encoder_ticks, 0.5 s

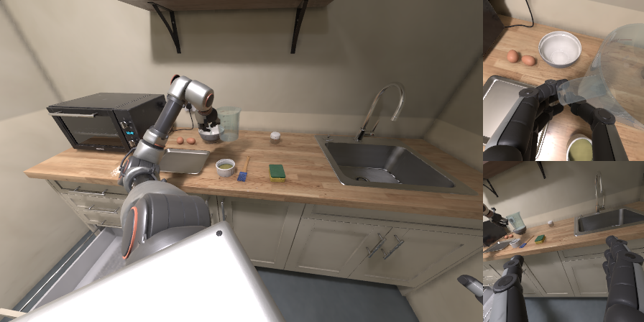R joints 27 29 -15 126 -106 56 -95, 495 -51 1099, 46 88 -13, 86 -48 -19, 126, tips 0 -75 145, 23 74 147, 0 74 147, -23 74 147. L joints -32 65 80 106 -138 105 -57, 327 790 1098, 29 62 -73, 91 -42 0, 4, tips 0 10 144, 23 -1 144, 0 -12 147, -23 -5 145. Torso joints 647. Base. Head 60 34. Camera 94 76 1395, 41 72 -57, 87 -50 0
2360,2378,1874,3482,844,2691,971,126,0,-75,145,23,74,147,0,74,147,-23,74,147,1684,2789,2960,3254,480,3243,1402,4,0,10,144,23,-1,144,0,-12,147,-23,-5,145,647,0,0,2048,2733,2440

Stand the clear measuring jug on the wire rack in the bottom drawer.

2360,2379,1874,3484,843,2691,974,126,0,-75,145,23,74,147,0,74,147,-23,74,147,1685,2787,2963,3255,480,3243,1400,0,0,-15,129,23,5,141,0,10,136,-23,10,137,647,-10,-11,2226,2733,2440
